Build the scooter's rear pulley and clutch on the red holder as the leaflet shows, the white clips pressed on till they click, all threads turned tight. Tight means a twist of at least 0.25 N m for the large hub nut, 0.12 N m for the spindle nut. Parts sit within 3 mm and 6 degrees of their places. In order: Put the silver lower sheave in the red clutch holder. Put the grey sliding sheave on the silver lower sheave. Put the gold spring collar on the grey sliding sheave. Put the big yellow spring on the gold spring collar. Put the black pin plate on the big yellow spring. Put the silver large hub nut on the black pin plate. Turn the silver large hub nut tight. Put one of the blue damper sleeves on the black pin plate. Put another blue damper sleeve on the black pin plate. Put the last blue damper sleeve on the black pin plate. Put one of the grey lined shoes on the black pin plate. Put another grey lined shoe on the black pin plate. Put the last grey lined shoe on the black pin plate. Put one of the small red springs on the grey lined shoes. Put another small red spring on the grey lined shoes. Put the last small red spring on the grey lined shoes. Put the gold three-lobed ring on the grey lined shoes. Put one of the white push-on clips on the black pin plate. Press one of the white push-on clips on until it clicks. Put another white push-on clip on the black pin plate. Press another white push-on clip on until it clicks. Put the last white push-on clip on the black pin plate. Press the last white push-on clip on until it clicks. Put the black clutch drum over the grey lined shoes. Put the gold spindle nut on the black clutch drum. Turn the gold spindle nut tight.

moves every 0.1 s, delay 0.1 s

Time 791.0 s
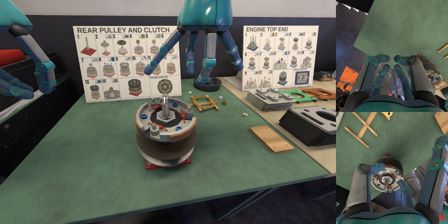C538 R515521311500600500517500401045t500471623i596500609m500529623r404500609e583445307 L443520294500600500496500600018t500515623i515500623m500484624r485500623e398419261 E491538

R526508543501491500500
R525508543501491500500
R525508543500491500500
R525508542500492499500
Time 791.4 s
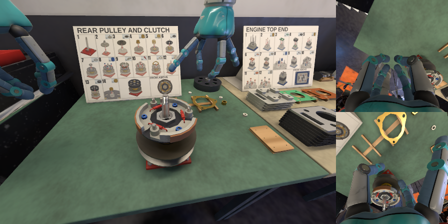C538 R526525331500600500530500405045t500471623i596500609m500529623r404500609e591450306 L443520294500600500496500600018t500515623i515500623m500484624r485500623e398419261 E491538

R523507538501493499500
R519505533501494500500
R515503525
R510502516501498500500
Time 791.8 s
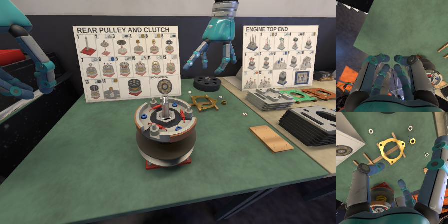C538 R536529348500600499540499408045t500471623i596500609m500529623r404500609e592455307 L443520294500600500496500600018t500515623i515500623m500484624r485500623e398419261 E491538

R505501507
R501499501
hold
hold
hold
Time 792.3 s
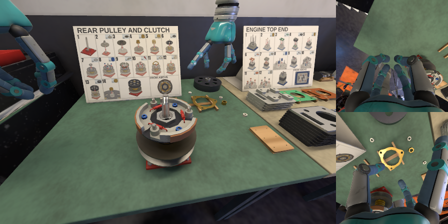C538 R539530352500600500542500409045t500471623i596500609m500529623r404500609e592457307 L443520294500600500496500600018t500515623i515500623m500484624r485500623e398419261 E491538

hold
Rt500494502i497500502m500506502r503500502
Rt500480504i490500508m500520504r510500508
Rt500466502i482500512m500534502r518500512
Rt500467499i480500512m500537499r520500512
Rt500475496m500527496
